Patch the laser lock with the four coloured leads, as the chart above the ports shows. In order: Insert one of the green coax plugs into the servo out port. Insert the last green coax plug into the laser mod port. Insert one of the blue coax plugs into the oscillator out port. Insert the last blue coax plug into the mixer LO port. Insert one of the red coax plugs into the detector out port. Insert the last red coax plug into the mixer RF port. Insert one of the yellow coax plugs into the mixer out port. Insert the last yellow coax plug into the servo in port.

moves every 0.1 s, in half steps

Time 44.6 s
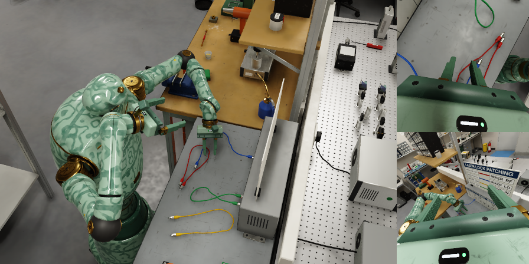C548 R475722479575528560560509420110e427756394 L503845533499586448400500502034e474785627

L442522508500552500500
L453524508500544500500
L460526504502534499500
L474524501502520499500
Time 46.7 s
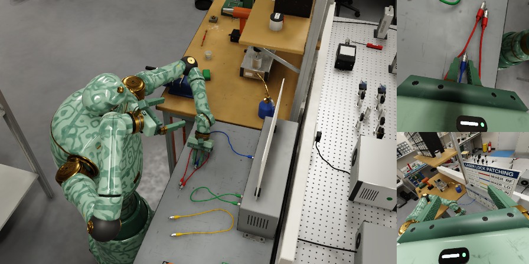C548 R474722480575528560560508420110e427756394 L490862530484586451405501533019e478791623

hold
hold
hold
hold
L497500499
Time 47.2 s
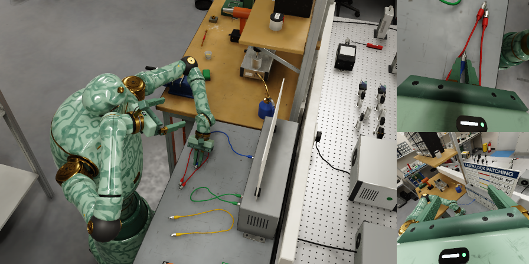C548 R474722479575528560560509420110e427756394 L490862530484586451405501533011e478791623

L499490498502498504500
L510476493501488502500
L523464488500474500500
L534464483500460500500
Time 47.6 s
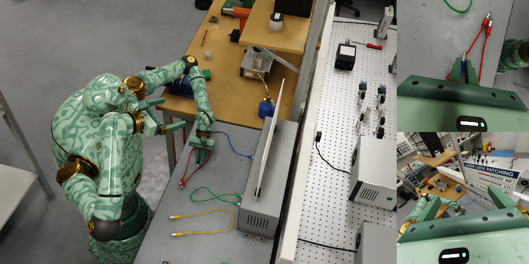C548 R475722479575528560560509420110e427756394 L494857528490586450402500520011e478789623

L541470480500450500500
L548476479500446500500
L550480480500446500500
L552482484500446500500
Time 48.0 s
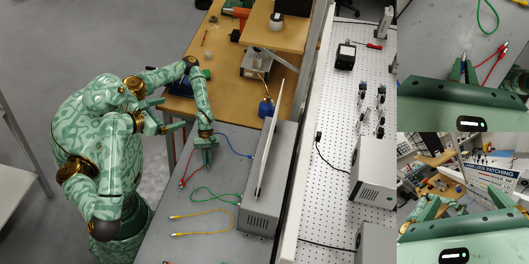C548 R475722479575528560560509420110e427756394 L504852524510586449402500481011e479789621

L554484485500444500500e518498477
L554488485500444500500e522494475
L555490487500446500500e523502468
L554492489500444500500e523504468
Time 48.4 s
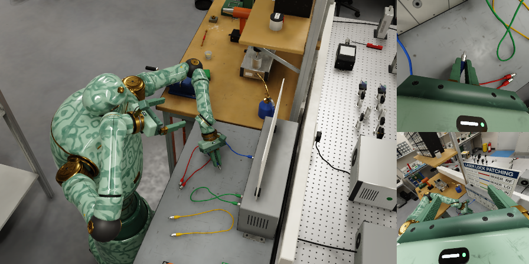C548 R475722479575528560560509420110e427756394 L516849521529585457417500444011e484789616

L553494492500444500500
L552496495500444500500
L551498497501446502500
L546500501503448501500
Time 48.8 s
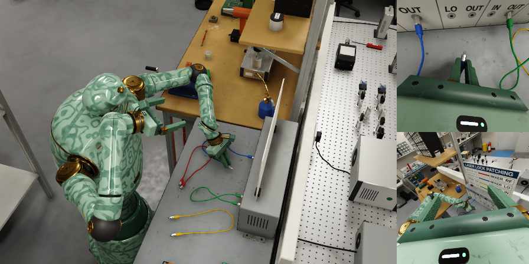C548 R475722479575528560560509420110e427756394 L526848520542585469442499419011e489790608

L542500501502450499500
L538502501502458499500
L534504498500468500500
L529504496500482500500
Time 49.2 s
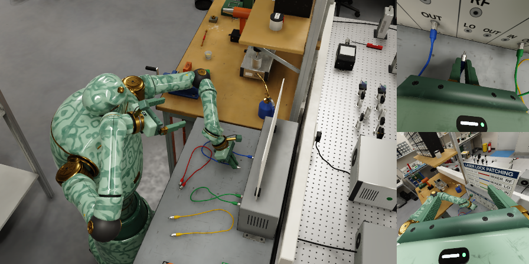C548 R475722479575528560560509420110e427756394 L534848520550585483469500405011e492790600

L520504496
L510502498
L502500499499500498500
hold
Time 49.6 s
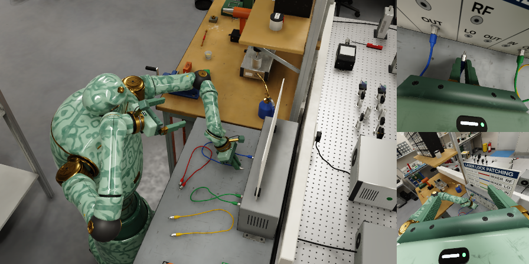C548 R475722479575528560560509420110e427756394 L537849519551585485472500404011e493791598

hold
hold
L507498497501500502500
L515498494
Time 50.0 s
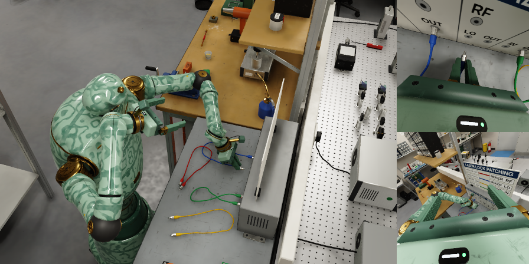C548 R475722479575528560560509420110e427756394 L538849519550585485472500404011e493791597

L523498492
L527498492
L525498493
L523498492
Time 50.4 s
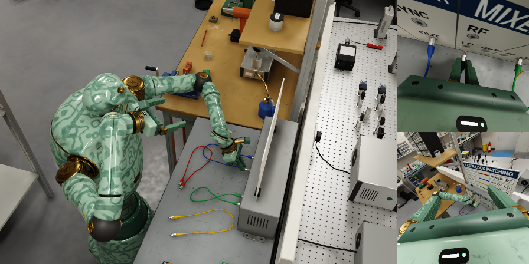C548 R475722479575528560560509420110e427756394 L543849517550585485472500404011e494791595

L519500494
L515500495
L514500496
L517498495
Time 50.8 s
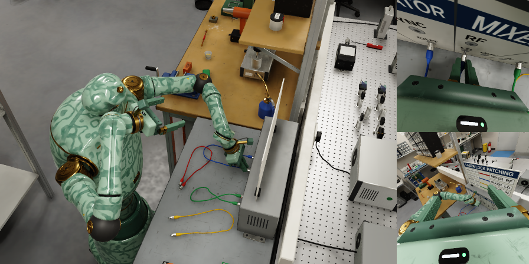C548 R474722480575528560560508420110e427756394 L546849516549586486472500404011e495792593

L524500494499500494500
L530502493498500490500
L534502492
L538502492498500490500
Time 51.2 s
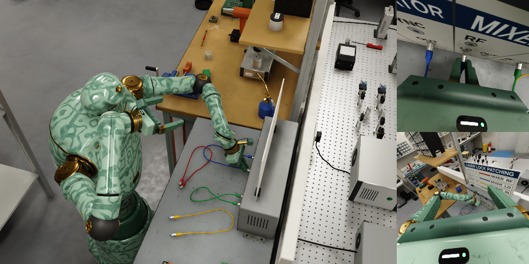C548 R473722480575528560560508420110e427756394 L546849516550586486472500404012e495792592

L538502492
hold
hold
hold
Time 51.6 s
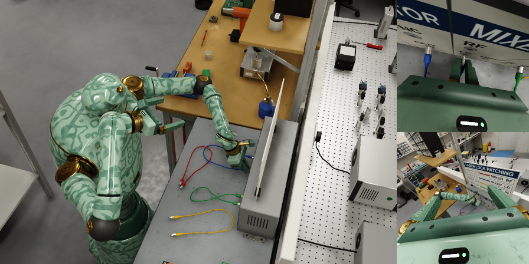C548 R474722480575528560560508420110e427756394 L548850516550585486472501404012e495792591

L514492496498500495500
L505492498499500498500
L501494497
L497498499
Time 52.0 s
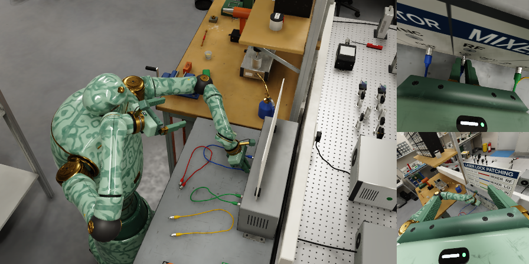C548 R475722479575528560560509420110e427756394 L548849516551585486472501404012e495792591

hold
L501500497
L509500496499500498500
L517502495498500496500
